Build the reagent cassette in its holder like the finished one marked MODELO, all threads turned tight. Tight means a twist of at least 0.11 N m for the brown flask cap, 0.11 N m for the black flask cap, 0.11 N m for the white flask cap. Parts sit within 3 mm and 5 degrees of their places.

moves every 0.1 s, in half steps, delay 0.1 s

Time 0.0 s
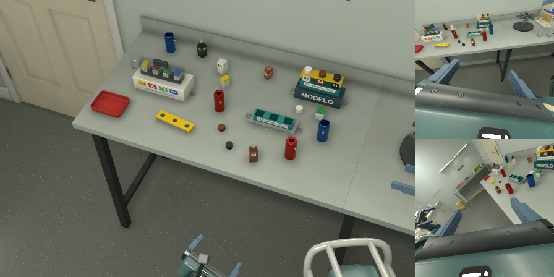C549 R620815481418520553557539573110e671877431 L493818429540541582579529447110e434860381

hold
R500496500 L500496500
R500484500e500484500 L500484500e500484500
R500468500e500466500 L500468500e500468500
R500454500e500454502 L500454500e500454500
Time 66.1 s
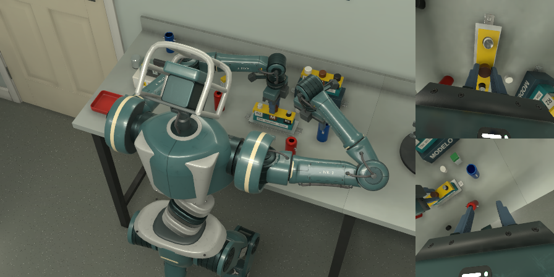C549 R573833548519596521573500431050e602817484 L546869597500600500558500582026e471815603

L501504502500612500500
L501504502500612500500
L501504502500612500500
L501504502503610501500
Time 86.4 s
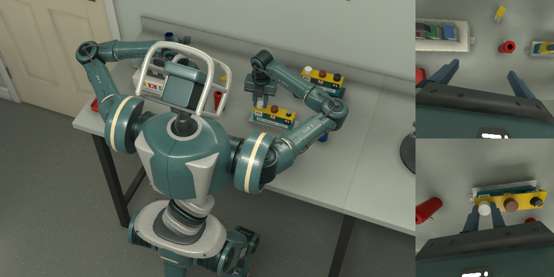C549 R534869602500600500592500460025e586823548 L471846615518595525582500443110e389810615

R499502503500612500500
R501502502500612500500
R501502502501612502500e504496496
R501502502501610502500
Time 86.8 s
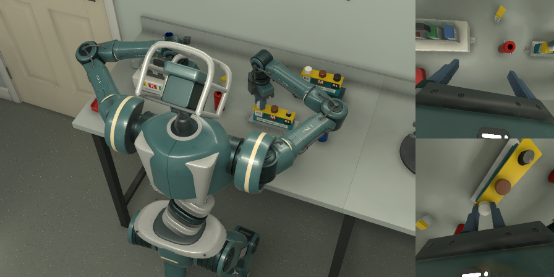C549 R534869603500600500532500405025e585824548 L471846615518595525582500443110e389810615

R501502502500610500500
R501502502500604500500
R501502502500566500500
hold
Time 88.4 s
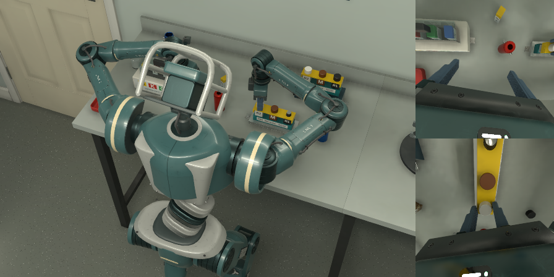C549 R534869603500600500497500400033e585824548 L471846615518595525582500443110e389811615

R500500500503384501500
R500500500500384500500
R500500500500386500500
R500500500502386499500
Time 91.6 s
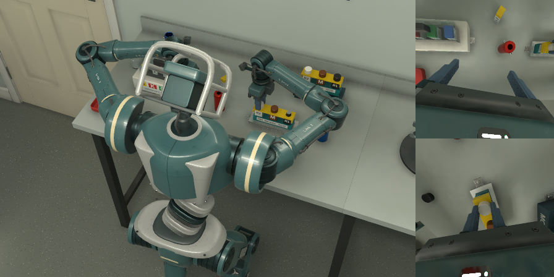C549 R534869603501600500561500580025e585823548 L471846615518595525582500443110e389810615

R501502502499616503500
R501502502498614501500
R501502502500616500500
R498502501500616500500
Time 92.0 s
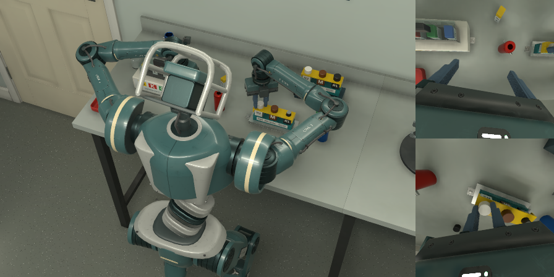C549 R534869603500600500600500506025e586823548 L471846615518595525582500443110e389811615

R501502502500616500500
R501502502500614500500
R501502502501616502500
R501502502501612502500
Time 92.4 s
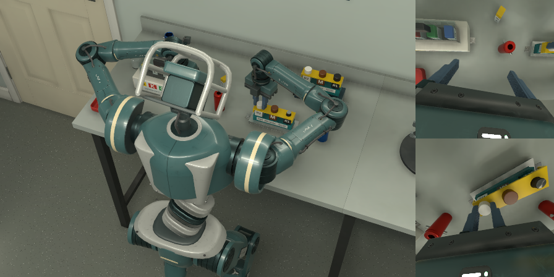C549 R534869603500600500570499428025e585824548 L471846615518595525582500443110e389810615

R501502502501588502500
R501502502500560500500
R501500502500532500500
hold
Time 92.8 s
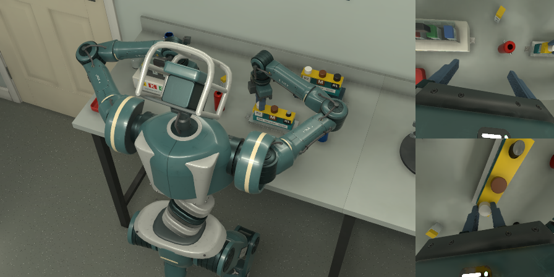C549 R534870603500600500520500402026e585824548 L471846615518595525582500443110e389810615

hold
R500500500500502500510
hold
hold
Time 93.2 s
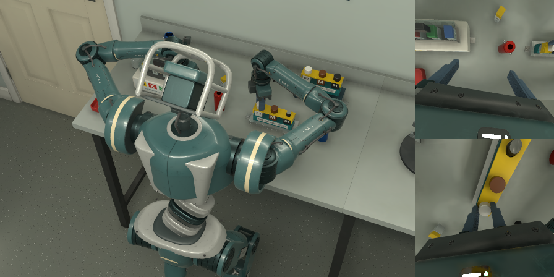C549 R534870603500600500518500402031e585824548 L471846615518595525582500443110e389810615

hold
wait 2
R500482500
R497466499502494499506
R488462490503474501500
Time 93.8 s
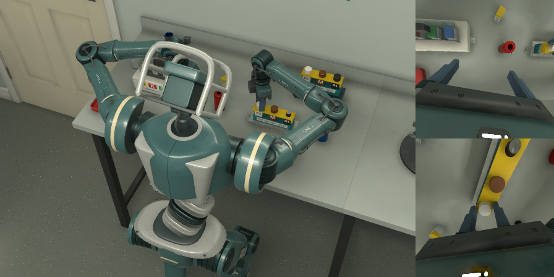C549 R534868603500600500518500402036e585824548 L471846615518595525582500443110e389810615

R478472478502452499500
R471486470504432498500
R464496464506416499500
R461504462508412498500
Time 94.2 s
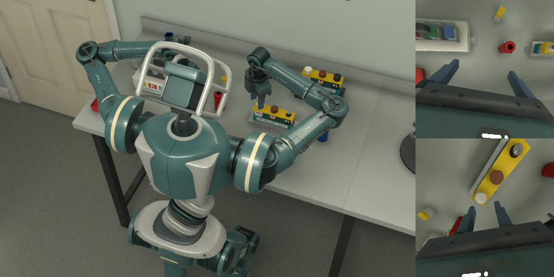C549 R530862599500600502549501413042e585821548 L471846615518595525582500443110e389810615

R461510462509412496500
R461514462506412495500
R461516462502410495500
R461516462500410496500
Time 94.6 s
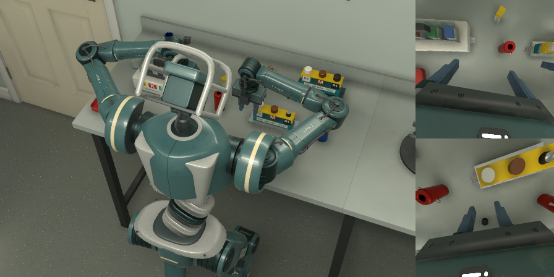C549 R521864590500600508592503462042e585822548 L471846615518595525582500443110e389810615

R462518459497410495500e488502513
R462518459494412496500
R462520459491412496500
R463524458492412497500
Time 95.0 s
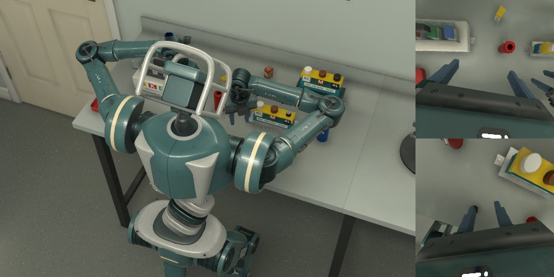C549 R513868582499600505596499529042e583823551 L471846615518595525582500443110e389810615

R464528460495414498500
R470530466497428499500
R477532476500446500500
R487532487500470500500
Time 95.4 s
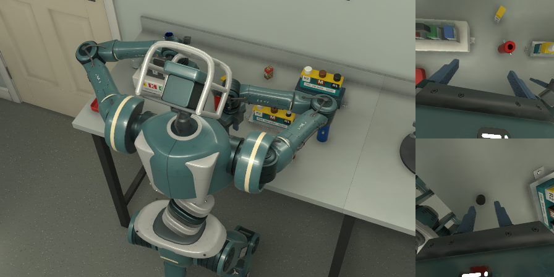C549 R505873573500600500561500579042e578827555 L471846615518595525582500443110e389810615

R496526496
R500514500
R500504500500500500500
hold
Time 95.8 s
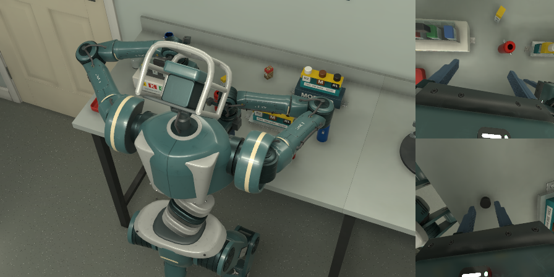C549 R504879571500600500550500586042e577830556 L471846615518595525582500443110e389810615

R500500500
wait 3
R503520501
R507538501500502500500
R504542500
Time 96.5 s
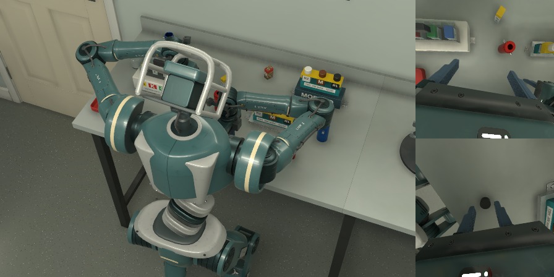C549 R504880571500600500550500587042e577831556 L471846615518595525582500443110e389810615

R503534501
R500520500
hold
hold
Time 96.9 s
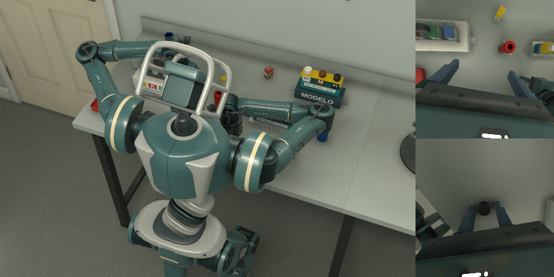C549 R504888571500600500551500586042e578835554 L471846615518595525582500443110e389810615

R500500500500500500480
hold
hold
hold
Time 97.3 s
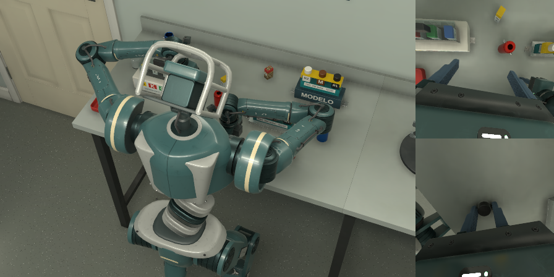C549 R504888571500600500551500586028e578835554 L471846615518595525582500443110e389810615

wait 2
R500498500500500500495
hold
R500500500
hold
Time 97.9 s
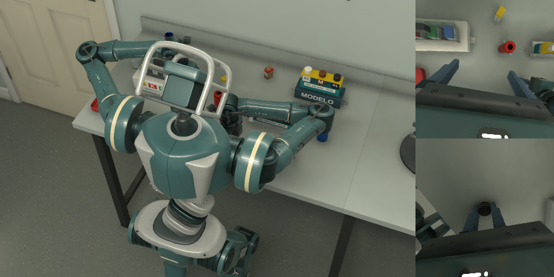C549 R504888571500600500551500586026e578834554 L471846615518595525582500443110e389810615

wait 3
R503482501500498500500
R506462504500492500500
R523450511503470501500
R542446517507448501500
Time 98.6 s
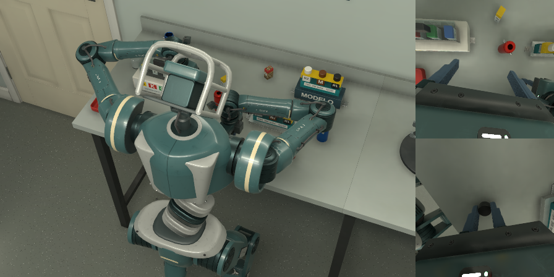C549 R506882572500600500546500589026e578832554 L471846615518595525582500443110e389810615

R559446524515432499500
R565450528520420495500
R569456530521416489500
R569458530520416486500
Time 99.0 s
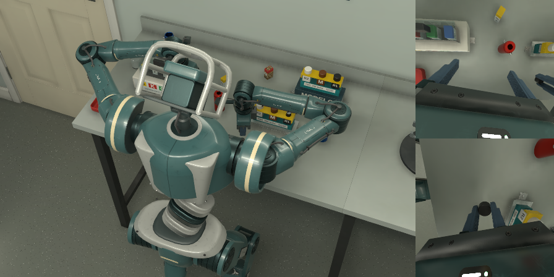C549 R518871577499599512494488599026e588824545 L471846615518595525582500443110e389810615

R570462528512416483500
R572464527502414481500
R571466525491414482500
R569468521482414487500
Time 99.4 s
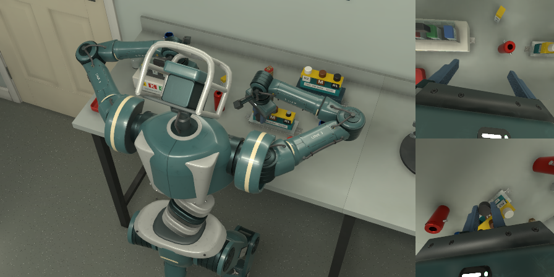C549 R534863583501599517436488576026e595819534 L471846615518595525582500443110e389810615

R568468520479416490500e506480486
R568470520479414495500e503480492
R567474522486414498500
R564480521491418500500
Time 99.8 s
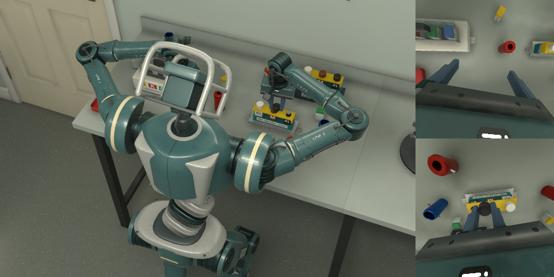C549 R549856588500600502403500523026e597815530 L471846615518595525582500443110e389811615

R551494517497434499500
R536504513499452498500
R520516508501474497500
R508522503
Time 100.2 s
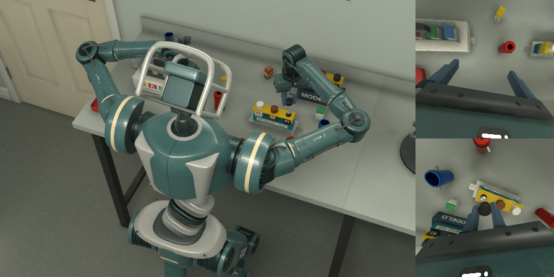C549 R559855591500600499402500480026e597815529 L471846615518595525582500443110e389810615

R500516500
hold
hold
hold
hold
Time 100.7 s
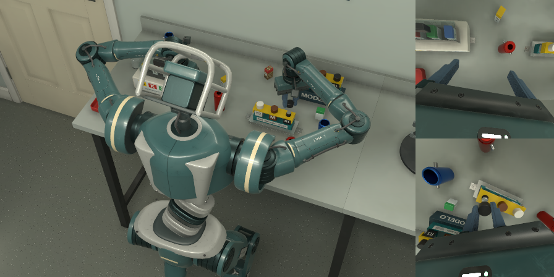C549 R559858592500600500402500479026e598817528 L471846615518595525582500443110e389810615

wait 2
R499502498501490502500
R501506497501480502500
R501506497500480500500
R499504498500486500500
R499512498
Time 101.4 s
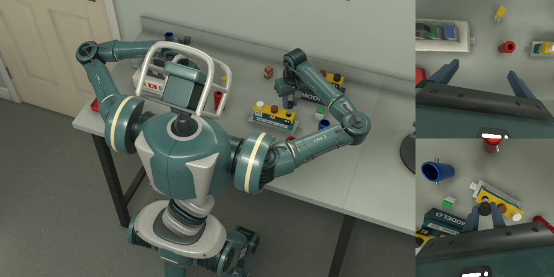C549 R559859591500600500405500468026e598817528 L471846615518595525582500443110e389810615

R500524500500498500500
R500530500
R500530500
R500526500
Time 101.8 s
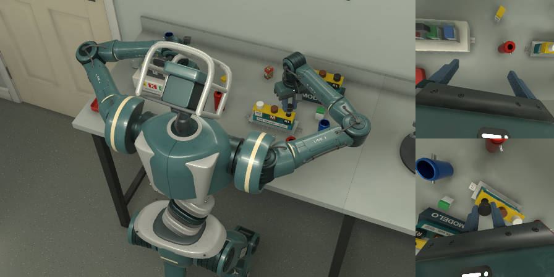C549 R559863591500600500406500465026e598819527 L471846615518595525582500443110e389810615

R500520500
R500516500
R500514500
R500510500
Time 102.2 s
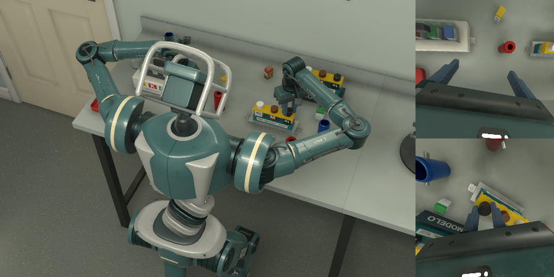C549 R559868591500600500406500465026e598821527 L471846615518595525582500443110e389810615

R500506500
hold
hold
R500502500498546501500
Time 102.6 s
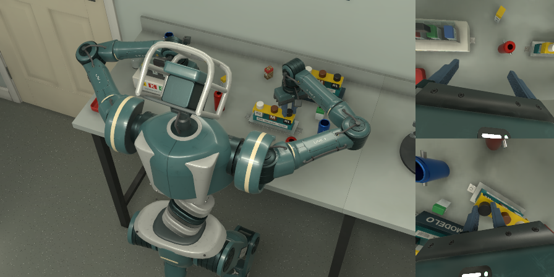C549 R559869591500600500406500465026e598822527 L471846615518595525582500443110e389810615

R499504498498592501500
R499504498498608501500e500496500
R497504499498608501500
R498504501498612501500
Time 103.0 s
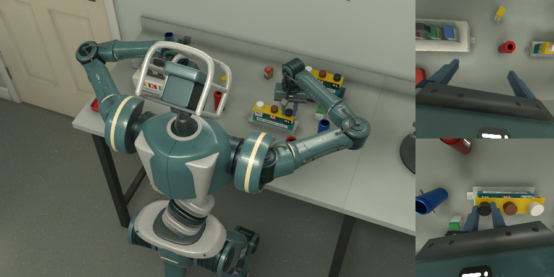C549 R559869591500600500404500528026e598822527 L471846615518595525582500443110e389810615

R498504501499610503500
R500504500499610503500
R497504499498610501500
R498504501498610501500
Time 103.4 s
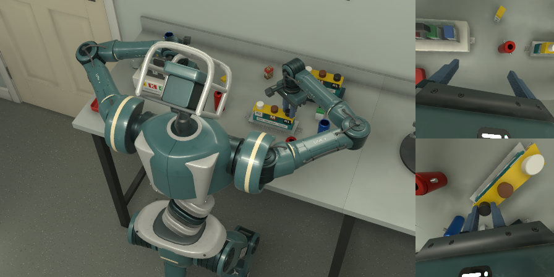C549 R559869591500600500455500589026e598822527 L471846615518595525582500443110e389810615

R498504501500612500500e500496500
R498502501500612500500
R498504501498610501500
R500504500499610503500
